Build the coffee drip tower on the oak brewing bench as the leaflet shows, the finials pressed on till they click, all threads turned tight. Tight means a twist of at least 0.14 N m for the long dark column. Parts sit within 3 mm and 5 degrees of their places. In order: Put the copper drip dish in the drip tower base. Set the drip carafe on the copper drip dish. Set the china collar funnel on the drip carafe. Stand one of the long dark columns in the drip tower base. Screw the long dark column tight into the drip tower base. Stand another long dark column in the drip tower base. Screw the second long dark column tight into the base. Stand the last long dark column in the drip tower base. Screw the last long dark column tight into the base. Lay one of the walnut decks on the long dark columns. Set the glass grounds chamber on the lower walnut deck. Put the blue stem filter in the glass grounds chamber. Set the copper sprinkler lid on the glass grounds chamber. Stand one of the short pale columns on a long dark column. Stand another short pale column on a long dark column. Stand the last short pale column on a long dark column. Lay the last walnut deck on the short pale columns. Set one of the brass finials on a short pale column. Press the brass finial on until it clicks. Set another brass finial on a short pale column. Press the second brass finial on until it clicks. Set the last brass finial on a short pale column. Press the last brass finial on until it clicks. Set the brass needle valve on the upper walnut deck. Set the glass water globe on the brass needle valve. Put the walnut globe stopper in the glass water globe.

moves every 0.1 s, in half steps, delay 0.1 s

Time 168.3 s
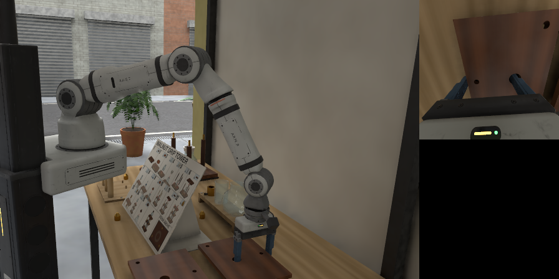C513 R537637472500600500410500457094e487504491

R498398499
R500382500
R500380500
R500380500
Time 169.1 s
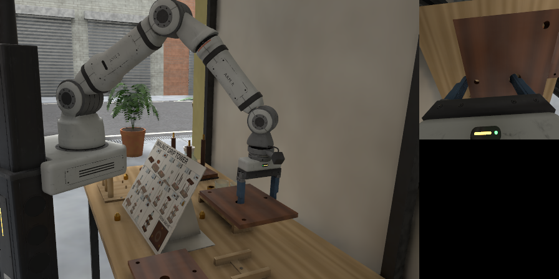C513 R537592472500600500410500457094e474474497

R488396538
R478424569
R472452594
R470480609
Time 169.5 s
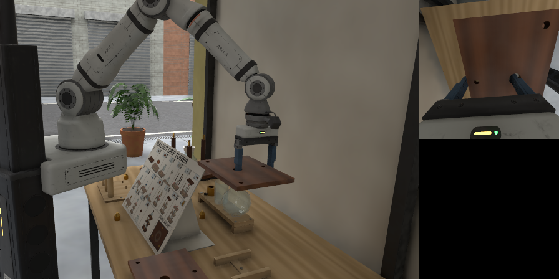C513 R534574482500600500410500457094e464461504

R468492612500498500500
R467498614
R466498615
R467498614
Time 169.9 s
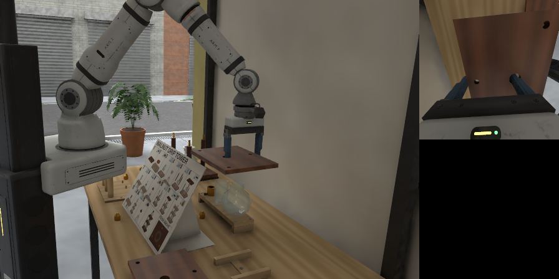C513 R528573505501600499410501456094e459453515

R467498614
R465500613502498501500
R467502614
R468502612
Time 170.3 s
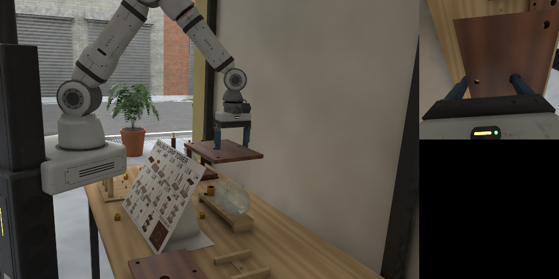C513 R520573531501600500410501456094e454449529

R467502614499498502500
R467504614
R467506614
R468504612502498501500
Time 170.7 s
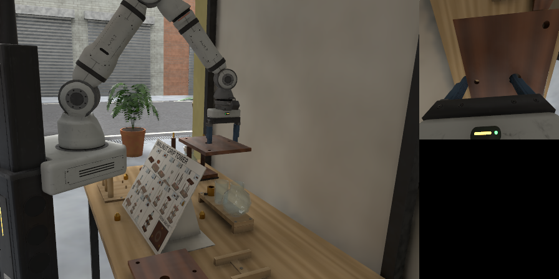C513 R514574552501600499411500455094e451448537

R467504614
R467504614
R469506615500498500500
R469506615
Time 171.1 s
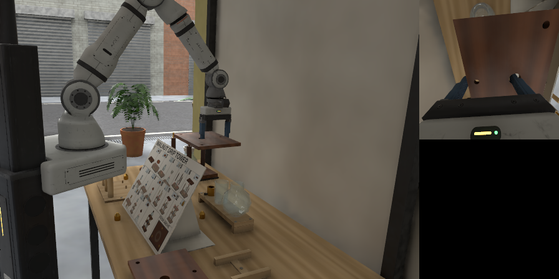C513 R507575578501600500411501454094e449449551

R467504614
R467504614
R470504613502498501500
R469506615
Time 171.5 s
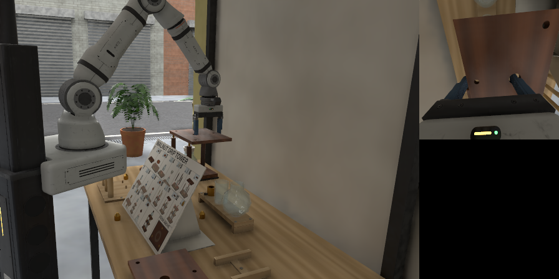C513 R501576598501600500411501454094e447451560

R469506615500498500500
R469506615
R469504615
R467504614502498501500
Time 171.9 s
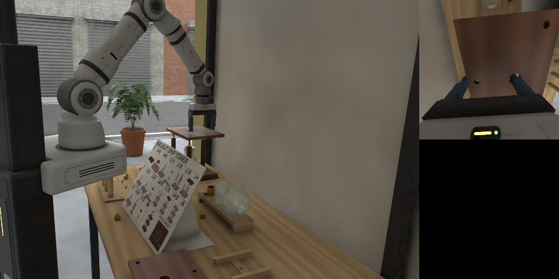C513 R494578622501600499412501453094e445456572

R467504614
R468506612
R470506613
R469506615
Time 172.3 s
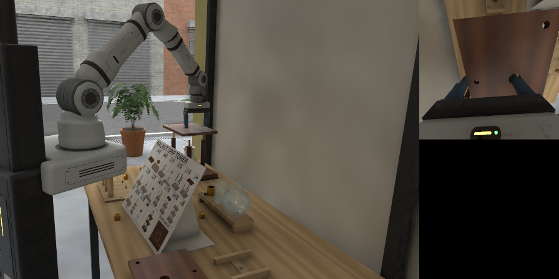C513 R487579648501600500412501452094e442466588

R469510610500498500500
R472528594
R478546573
R486550545
